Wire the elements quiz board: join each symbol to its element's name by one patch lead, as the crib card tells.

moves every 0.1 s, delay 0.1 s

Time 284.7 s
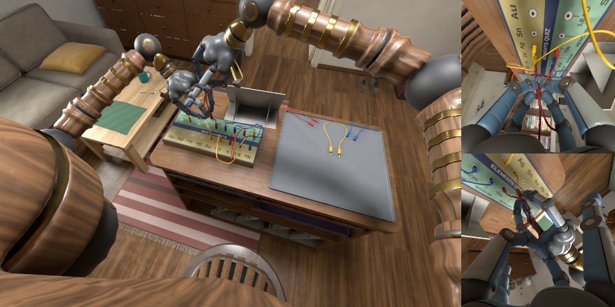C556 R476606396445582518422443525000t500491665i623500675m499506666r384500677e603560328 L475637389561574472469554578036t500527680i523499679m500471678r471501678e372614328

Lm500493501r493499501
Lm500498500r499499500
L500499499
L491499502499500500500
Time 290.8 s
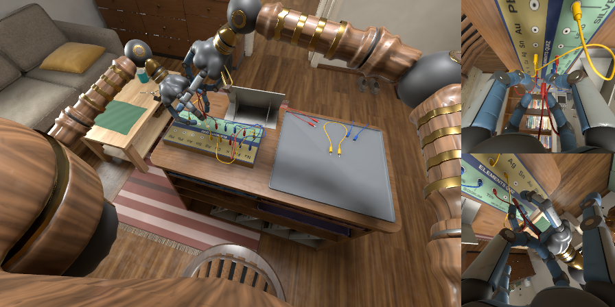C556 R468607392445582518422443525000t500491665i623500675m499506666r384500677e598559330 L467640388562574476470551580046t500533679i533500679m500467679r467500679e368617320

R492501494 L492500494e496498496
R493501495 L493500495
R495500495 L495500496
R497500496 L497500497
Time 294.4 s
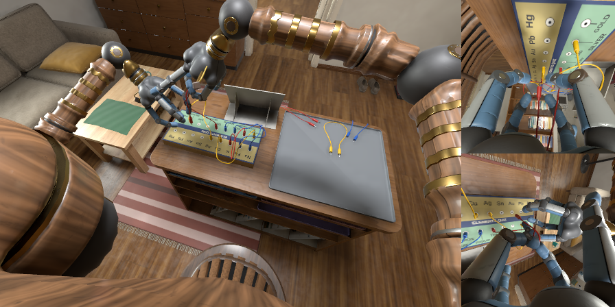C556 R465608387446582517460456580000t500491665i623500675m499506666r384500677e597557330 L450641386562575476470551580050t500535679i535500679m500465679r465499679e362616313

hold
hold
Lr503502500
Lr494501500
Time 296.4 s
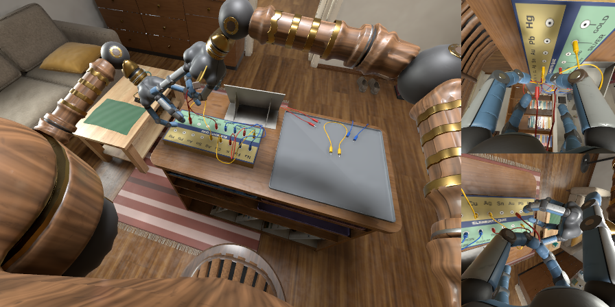C556 R465608387446582517460456580000t500491665i623500675m499506666r384500677e597557330 L450641387562574476470551580050t500535679i535500679m500465679r409500683e362616313

R498500498 L492498501r487500497
R496500498 L491498501501500500500r487500496
R495501498 L491499501502501501500r488500496
R494502498 L491499500r491500497
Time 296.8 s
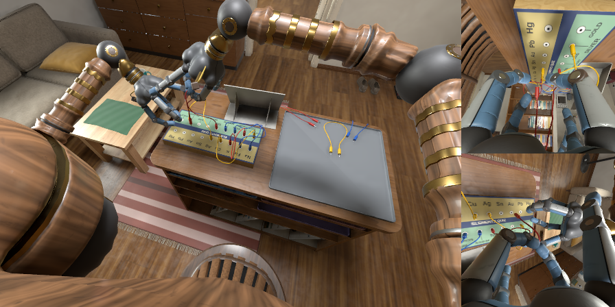C556 R463609387446582517460456580000t500491665i623500675m499506666r384500677e596557330 L446640388562575477470550581050t500535679i535500679m500465679r393500680e361615312

R493502498 L490499500501500500500e497496499
R492502498 L490500500501500500500
R491502497 L490501499r499500499
R491502497 L490502499501500501500
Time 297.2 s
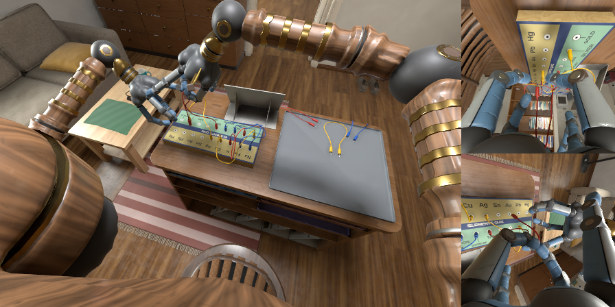C556 R460610387446582517460456580000t500491665i623500675m499506666r384500677e593558331 L441641388562575478470549582050t500535679i535500679m500465679r386500677e360615310

R491502498 L491503498502500501500
R492502499 L492503497502500500500
R492502498 L492503497
R493502497 L493504497501500500500
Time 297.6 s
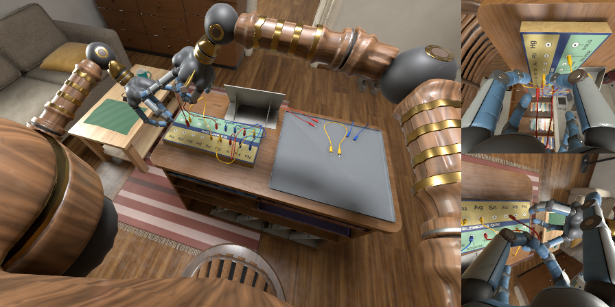C556 R456612387446582517460456580000t500491665i623500675m499506666r384500677e589559332 L437643388562576479470547583050t500535679i535500679m500465679r386500677e359616307

R495501498 L495504497
R497500499 L497502497501500501500
R498500498 L499501497
R499499498 L500500498
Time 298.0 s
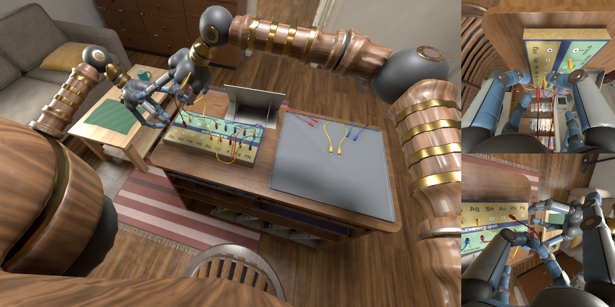C556 R453613387446582517460456580000t500491665i623500675m499506666r384500677e588559333 L434644387561577480470546584050t500535679i535500679m500465679r386500677e359617305

hold
hold
hold
hold
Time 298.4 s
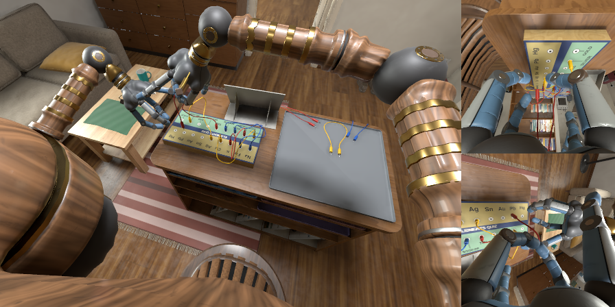C556 R453613387446582517460456580000t500491665i623500675m499506666r384500677e587559333 L434645387561577480470546584050t500535679i535500679m500465679r386500677e358617305

hold
hold
hold
hold
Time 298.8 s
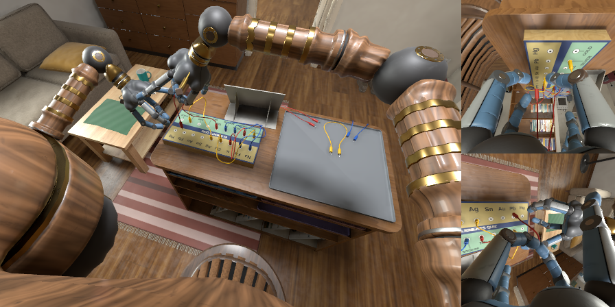C556 R453613387446582517460456580000t500491665i623500675m499506666r384500677e587559333 L434645387561577480470546584050t500535679i535500679m500465679r386500677e358617305

hold
hold
hold
hold
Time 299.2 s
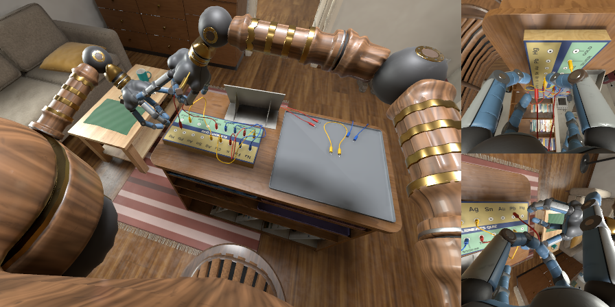C556 R453613387446582517460456580000t500491665i623500675m499506666r384500677e587559333 L434645387561577480470546584050t500535679i535500679m500465679r386500677e358617305

L501497498
R501497498 L501496498
R501495498e499498500 L501495498
R501493499e498495500 L502493497
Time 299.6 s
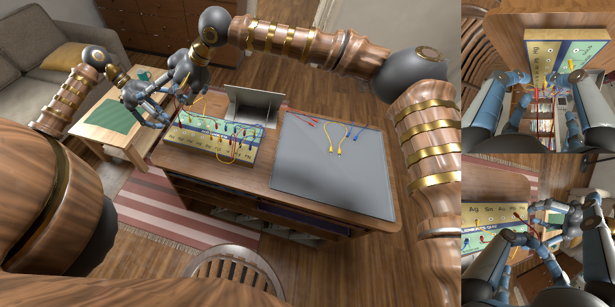C556 R453612386446582517460456580000t500491665i623500675m499506666r384500677e587559333 L434644387561577480470546584050t500535679i535500679m500465679r386500677e358616305

R501492499 L502492496
R500492498 L502493496e498495502
R500492498 L502492497
R501493499 L502493497
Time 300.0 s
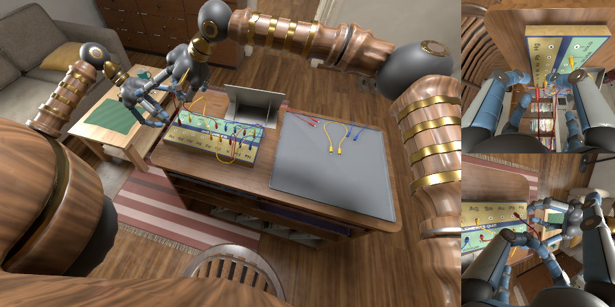C556 R453609386446582517460456580000t500491665i623500675m499506666r384500677e587556333 L435641386561577480470545584050t500535679i535500679m500465679r386500677e357615305

R501495499 L502494498
R501497498 L501496498
R501498498
hold
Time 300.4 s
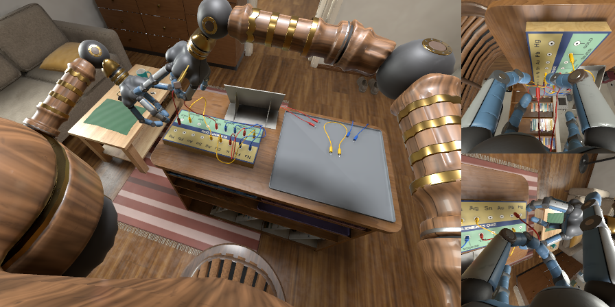C556 R453608387446582517460456580000t500491665i623500675m499506666r384500677e587556333 L435639386561577480470545584050t500535679i535500679m500465679r386500677e357614305

hold
hold
L501498499r507500502
Lr512500505
Lr512500504
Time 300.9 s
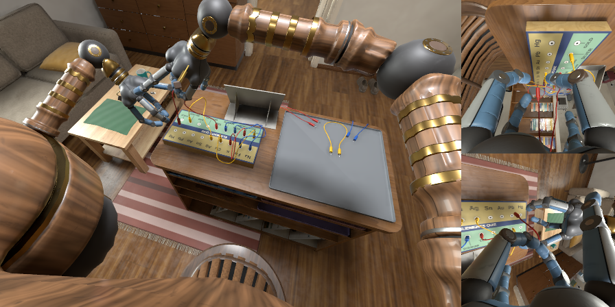C556 R453607387446582517460456580000t500491665i623500675m499506666r384500677e587556333 L435639386561577480470546584050t500535679i535500679m500465679r391500678e357614305

Lr513500504
Lr513500504
Lr513500503
Lr513500503
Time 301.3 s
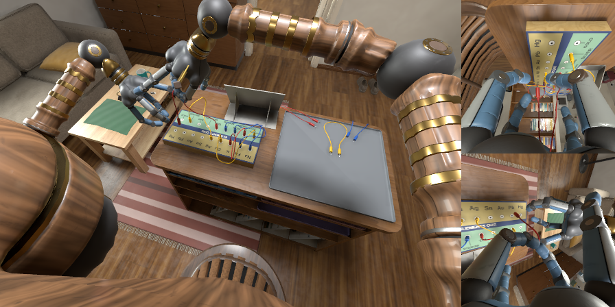C556 R453607387446582517460456580000t500491665i623500675m499506666r384500677e587556333 L435639386561577480470546584050t500535679i535500679m500465679r407500683e357614305

Lr513500502
Lr513500502
Lr513500501
Lr513500501
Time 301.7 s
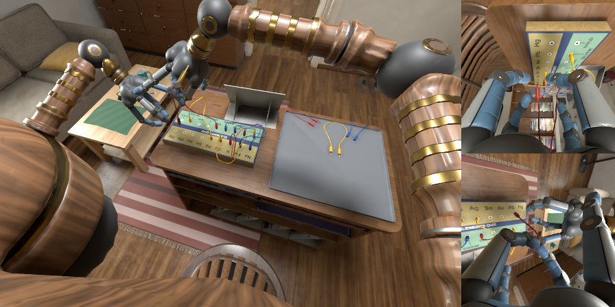C556 R453607387446582517460456580000t500491665i623500675m499506666r384500677e587556333 L435639386561577480470546584050t500535679i535500679m500465679r422500686e357614305

Lr513500500
Lr513500500
L501499498500499500500r513500500
L502499497500498501500r513500499
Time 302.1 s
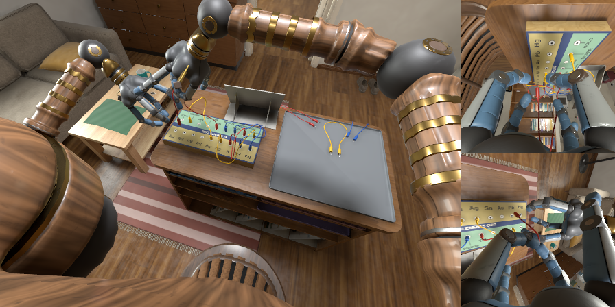C556 R453607387446582517460456580000t500491665i623500675m499506666r384500677e587556333 L435639386561577481469546584050t500535679i535500679m500465679r438500686e357614305

L502498495499496502500r513500499
L503497494499494502500r513500498
L503497494499494503500r512500498
L503498495499494503500r511500498
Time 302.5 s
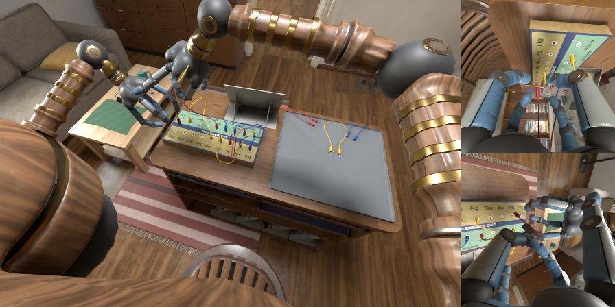C556 R453607387446582517460456580000t500491665i623500675m499506666r384500677e587556333 L436639384560579484461546580050t500535679i535500679m500465679r453500684e356614303

L503498496499495502500r508500498
L502498496499497501500r506500498
L501499498
Lr503500498
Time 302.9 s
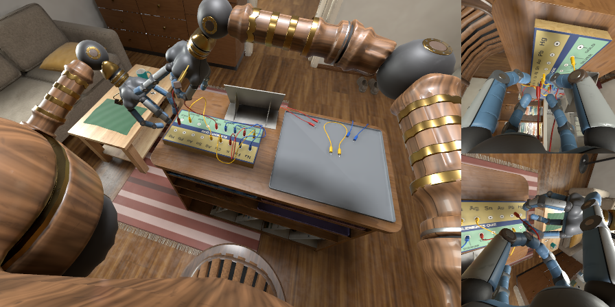C556 R453607387446582517460456580000t500491665i623500675m499506666r384500677e587556333 L437638383559580486456546577050t500535679i535500679m500465679r461500682e356614302

Lr503500498
hold
L502499498t500496500i497500500m500503500r507500498
L509500497t500494500i494500500m500505500r508500499
L516501496m500505500e503501505
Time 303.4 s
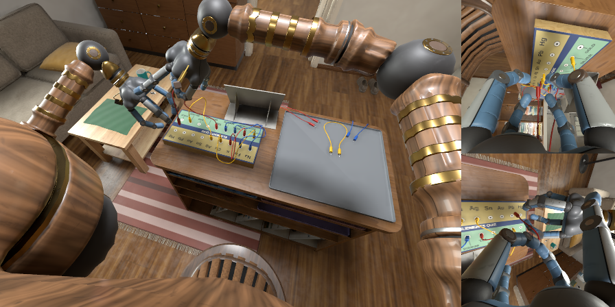C556 R453607387446582517460456580000t500491665i623500675m499506666r384500677e587556333 L438639383559579486456546577047t500533679i534500679m500466679r467500680e356615302

L521501495t500494500i494500500m500505500r506500500e504501507
L523500495t500494500i494500500m500505500r506500500e505503508
L519500496t500494500i494500500m500505500r506500500
L513500496t500494500i494500500m500506500r506500500
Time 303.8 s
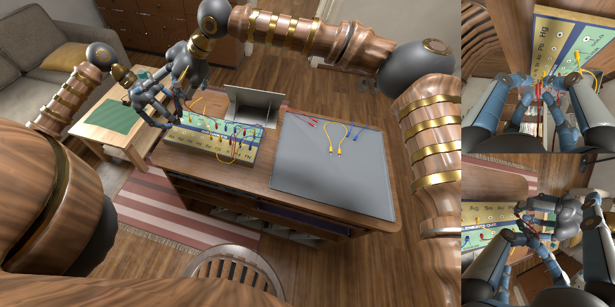C556 R453607387446582517460456580000t500491665i623500675m499506666r384500677e587556333 L446639382559580486456546577033t500525679i526500679m500472679r474500679e357616305

L506500497t500494500i494500500m500506500r506500500
Lt500494499i494500499m500506499r506500499
Lt500494499i493500499m500506499r507500499
Lt500494500i494500500m500506500r506500500
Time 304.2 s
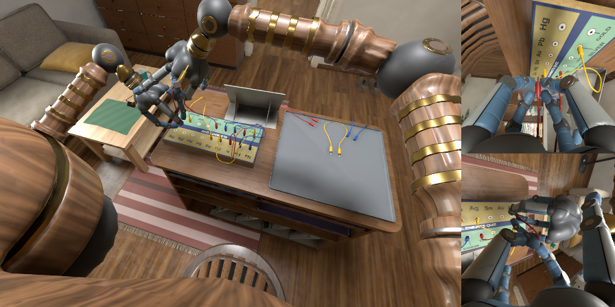C556 R453607387446582517460456580000t500491665i623500675m499506666r384500677e587556333 L449640381559580486456546577019t500518679i520500679m500479679r481500679e358616305

Li495500500r505500500
Lt500495500i494500500m500505500r506500500
Lt500496498i494500497m500506497r506500497
Lt500489493i483500489m500516490r517500489
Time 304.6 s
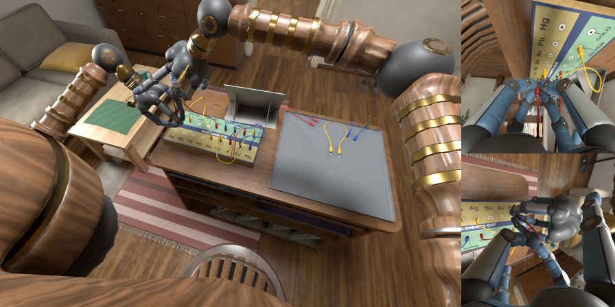C556 R453607387446582517460456580000t500491665i623500675m499506666r384500677e587556333 L449640381559579486456546577011t500513680i516500681m500483680r486500680e358616305

Lt500483488i473501481m500525482r526500481
Lt500481487i471501479m500527481r528499480
Li472501480m500525483r526499482
Lm500525484
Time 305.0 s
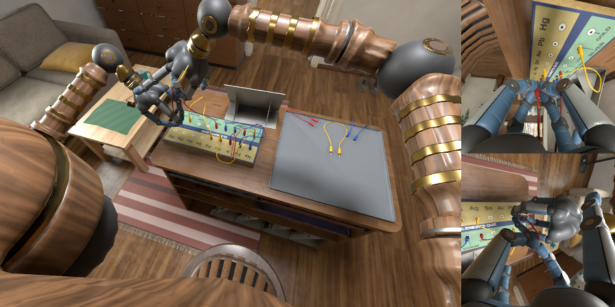C556 R453607387446582517460456580000t500491665i623500675m499506666r384500677e587556333 L449640381559579486456546577006t500511678i514499678m500486677r488501678e358616305

hold
hold
hold
hold
hold
hold
Li472502481r526498483
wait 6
Li472503480m500524484r526497482
hold
hold
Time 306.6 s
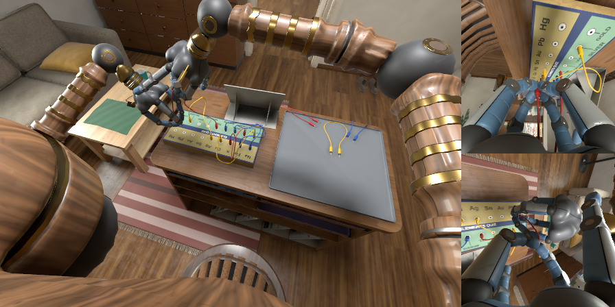C556 R453607387446582517460456580000t500491665i623500675m499506666r384500677e587556333 L449640381559580486456546577006t500511678i514500678m500486677r488500678e358616305

hold
hold
hold
hold
hold
hold
hold
hold
hold
hold
hold
hold
Li471504480m500524485
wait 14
R505499497 L504499499501500502500
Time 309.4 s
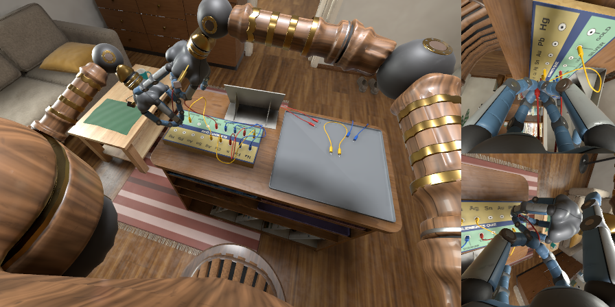C556 R453607387446582517460456580000t500491665i623500675m499506666r384500677e587556333 L449640381559580486456546577006t500511678i514500678m500486677r488500678e358616305

R510499495501502499500 L508499500501500503500
R517500492502504497500 L513499502501501504500
R522502489503504496500e514487495 L517500502502502505500
R524504487503505496500 L519501502502502506500
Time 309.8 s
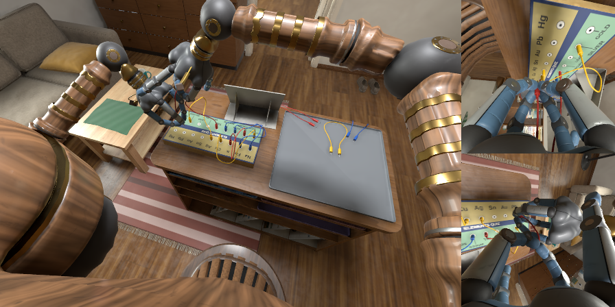C556 R458608385449583521462456581000t500491665i623500675m499506666r384500677e593552331 L453640382555583487455543578006t500511678i514500678m500486677r488500678e359614310

R525506487503506495500 L519502503502502506500i472500481m500526483r527500482
R524510487503506494500 L518504503503502506500
R522513486503506494500 L517507502503502506500
R521516486503506495500e508492496 L516509502502503506500e508492518
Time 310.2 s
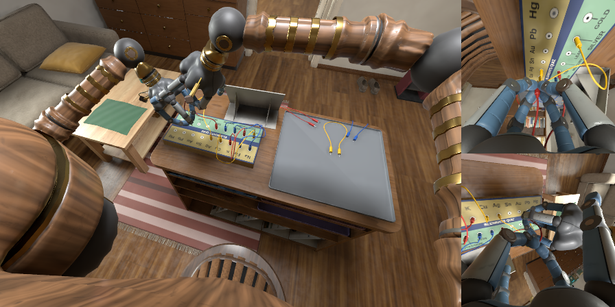C556 R469612380457585530466454582000t500491665i623500675m499506666r384500677e599548328 L460642384546588488454536581006t500511678i514499678m500486677r488501678e362611318

R519519486502506495500e505493497 L514511501502503506500
R516522487502506495500 L512513501502502507500
R513525487503506494500 L510515501502502507500
R511528487503507494500 L508515500503502506500
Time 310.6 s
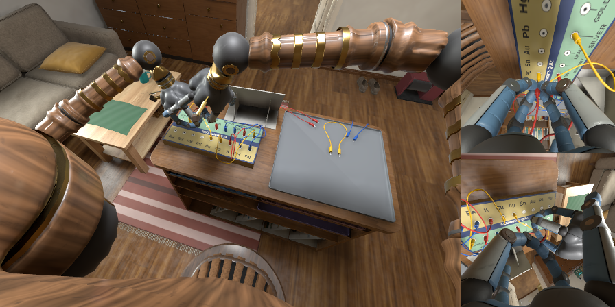C556 R477622375467587537470453583000t500491665i623500675m499506666r384500677e601546327 L465648385537592488454529584006t500511678i514499678m500486677r488501678e366608325

R508528487503507495500e488506505 L506516499503502506500
R506529487503506495500e485507506 L504516499502502506500
R504529488503506495500e483509507 L503516499502502506500
R502527490503505495500 L503514499502502505500
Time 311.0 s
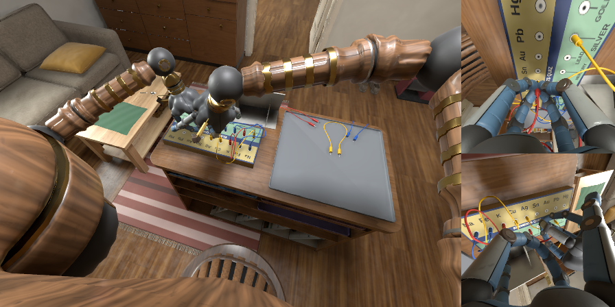C556 R481635370478587544475452584000t500491665i623500675m499506666r384500677e596549330 L467656385528595490455522586006t500511678i514499678m500486677r488501678e369608328

R501522492503504496500 L502512499502501505500
R501516494502503497500 L501508499502501504500
R501509495501502498500 L501504498
R501504497 L501502498
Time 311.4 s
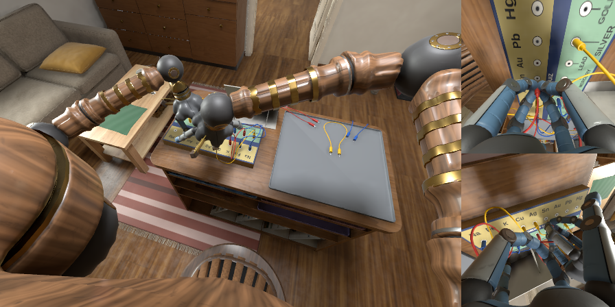C556 R481644367485586548477450583000t500491665i623500675m499506666r384500677e591553331 L468661386522597492455517588006t500511678i514499678m500486677r488501678e370608329

hold
hold
hold
hold
